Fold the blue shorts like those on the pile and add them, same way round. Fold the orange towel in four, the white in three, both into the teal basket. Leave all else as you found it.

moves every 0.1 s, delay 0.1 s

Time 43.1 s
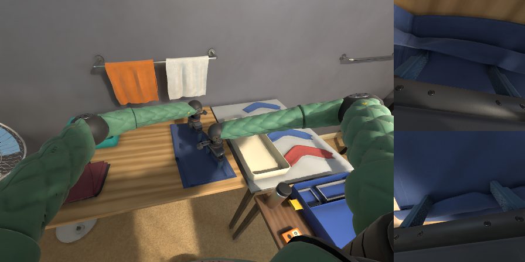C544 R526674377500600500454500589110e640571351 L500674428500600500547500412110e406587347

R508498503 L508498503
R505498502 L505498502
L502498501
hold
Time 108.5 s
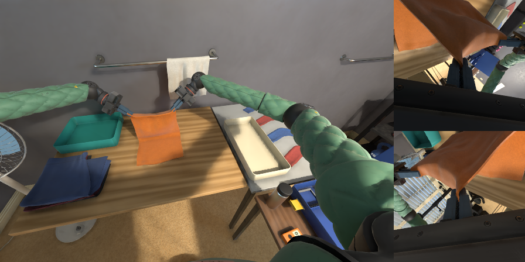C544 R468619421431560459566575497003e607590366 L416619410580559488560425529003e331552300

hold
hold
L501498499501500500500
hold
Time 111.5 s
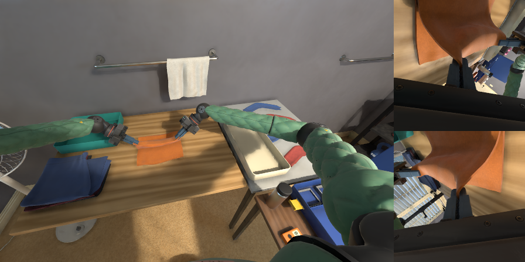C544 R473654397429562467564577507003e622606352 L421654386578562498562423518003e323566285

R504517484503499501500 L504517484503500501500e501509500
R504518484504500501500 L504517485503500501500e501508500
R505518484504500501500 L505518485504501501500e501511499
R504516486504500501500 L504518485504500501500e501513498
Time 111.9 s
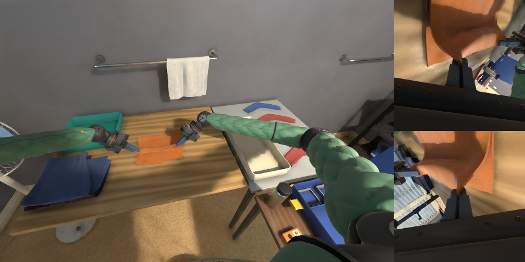C544 R474662390429563470563577512003e626609349 L422662380577563500563423514003e321569282

R503517487504500501500 L503516486504500501500e501512498
R503514488503500501500 L503513488503500501500e501509499
R503509491502500501500 L502509492502500500500e502507502
R502505495 L502505495e503506504
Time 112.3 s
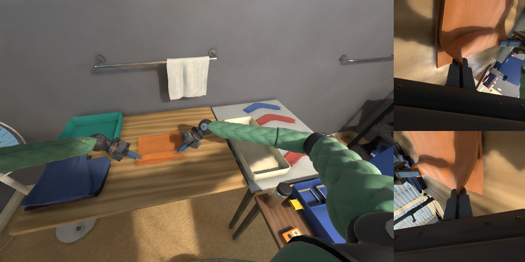C544 R475669385428564473562577515003e628612346 L423669375577564504563423511003e320572280

R501502498 Le503506504
L501499499501500501500
hold
hold
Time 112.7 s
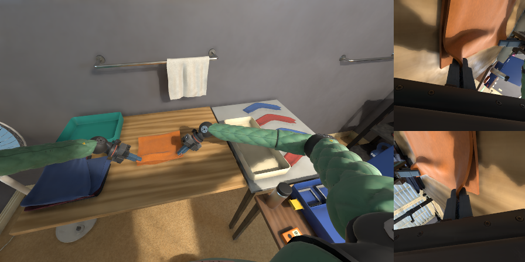C544 R475670384428564473562577515003e628612345 L423670374577564504564423510003e320572279

R502498498 L501498498
L501498496
R501499497 L502499495
R501499496 L502499494
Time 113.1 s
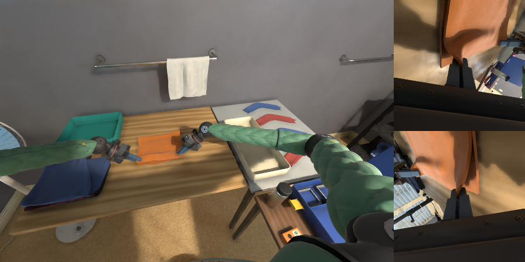C544 R476670384428564473562577515003e628612345 L423670373576564504564424510003e320572279

R502499495 L502499493
R502499495 L501498493
R502499496 L501498495
L502499496
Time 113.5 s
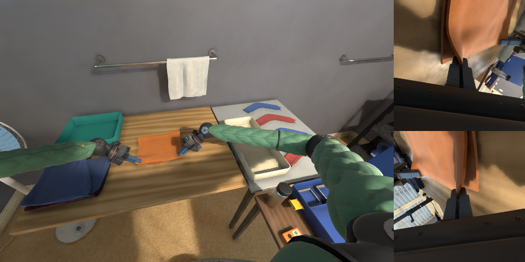C544 R476670382428564473562577515003e629612345 L424670371576564504564424510003e319572277

hold
R501499499
hold
hold
R501497499501500500523 L500497499500500500523
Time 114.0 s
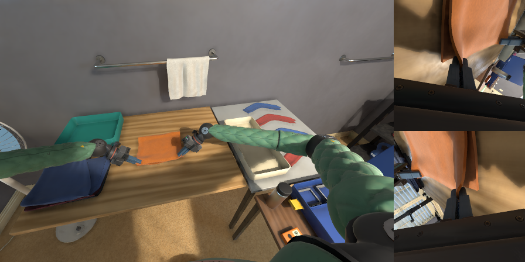C544 R476670382428564473562577515003e629612345 L424671370577564504564424510003e319572277

R501496499 L500496499
R502496499500500500500 L501496499
R502497500 L500496499
R503497500e497498503 L498497498
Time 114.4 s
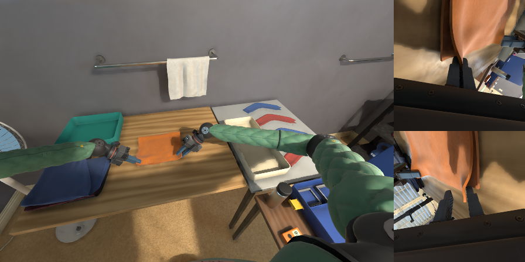C544 R476669382428564473562577515026e629612345 L424670370577564504564423510022e319571277

R505497500 L497497498
R508497501 L494497498
R511498501 L491498497
R515497502 L486497496
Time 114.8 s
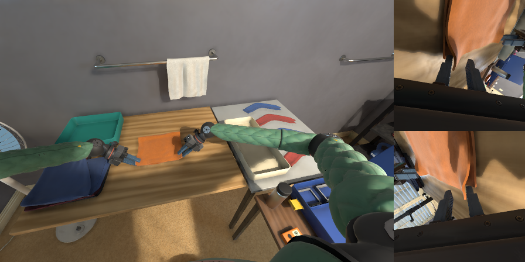C544 R479669383428564473562577516026e632610344 L421669369577564504564423510026e318571274

R519495503 L483494496
R519490503 L483489496
R514485503 L487485497
R510481503 L492482499
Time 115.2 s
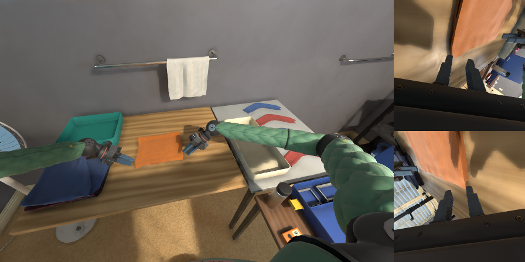C544 R487665384428564473562577516026e637608341 L413665368577564504564423510026e315569269

R506479503 L494480500
R503482502 L497482501
R502488500 L500487500
R501493500 L501492500e503497509
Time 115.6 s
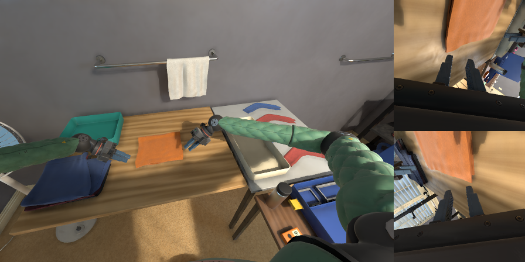C544 R488658385428564473562577515026e639605342 L412659369577564504564423510026e314566267

Re496498504 Le502499509
hold
hold
R500498498501500499534 L501497502500500501534
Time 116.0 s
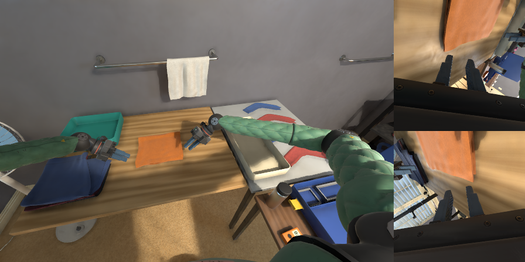C544 R488658386428564473562577515026e639603342 L411658369577564504564423510026e314565267

R498495498501500497500 L501495506500500503500
R495493499502501494500 L502491512499500506500
R491491499503501491500 L504488518499499509500
R488490498504501489500 L505488523499499512500
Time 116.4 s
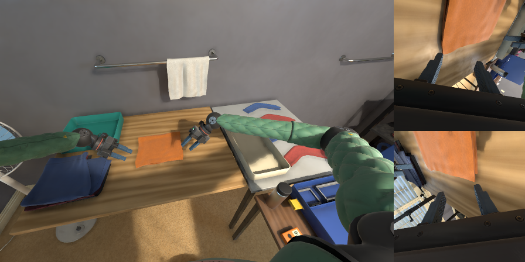C544 R485656385433571476569571517060e636600346 L412655374571570504570429511060e316561273

R486490498504501487500 L506489526499499514500
R486492498504501487500 L508490526499499515500
R485492498505501487500e482494515 L510490526499499515500e523474544
R485494497505501486500e468486524 L510492525499498514500e526475544
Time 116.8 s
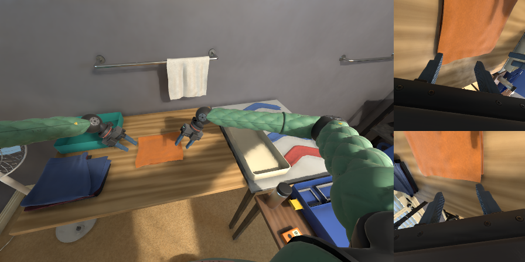C544 R479653385448583482581555520060e627595354 L415652386555584503583446513060e323550287

R483496497504501486500e464482527 L511494525499498514500
R482497498505501487500 L512497525499499514500
R482499498504501488500 L513498524499499513500
R481501497504501488500 L515501524499499513500
